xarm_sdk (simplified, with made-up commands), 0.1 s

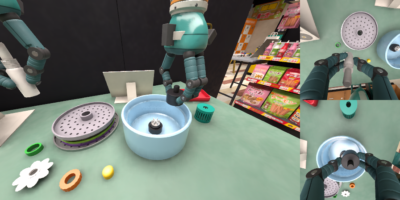R 402 -121 142, 0 0 -100, -95 -32 0, 35, tips 0 -26 145, 12 25 146, -12 26 147. L 415 180 192, 0 0 -100, 1 -100 0, 11, tips 0 14 144, 12 -13 146, -12 -14 146. Base. Head -11 30. Camera 196 -17 249, 85 -16 -50, -19 -98 0
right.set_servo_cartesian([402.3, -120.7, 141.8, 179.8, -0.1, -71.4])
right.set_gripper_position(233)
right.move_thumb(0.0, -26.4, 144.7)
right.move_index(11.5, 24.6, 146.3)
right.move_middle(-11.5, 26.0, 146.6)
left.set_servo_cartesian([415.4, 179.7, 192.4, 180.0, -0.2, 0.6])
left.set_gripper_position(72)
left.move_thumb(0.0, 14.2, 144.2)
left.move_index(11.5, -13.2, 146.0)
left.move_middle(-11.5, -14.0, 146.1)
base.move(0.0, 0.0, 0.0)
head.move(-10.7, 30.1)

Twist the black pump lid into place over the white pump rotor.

right.set_servo_cartesian([413.2, -90.2, 134.8, 180.5, 0.0, -44.9])
right.set_gripper_position(135)
right.move_thumb(0.0, -5.2, 137.4)
right.move_index(11.5, 9.2, 141.9)
right.move_middle(-11.5, 8.1, 141.5)
left.set_servo_cartesian([415.4, 179.6, 193.6, 179.9, -0.3, 0.6])
left.set_gripper_position(1)
left.move_thumb(0.0, -9.0, 131.9)
left.move_index(11.5, 4.9, 137.9)
left.move_middle(-11.5, 5.6, 136.8)
base.move(0.0, -0.2, 0.0)
head.move(-10.5, 30.0)
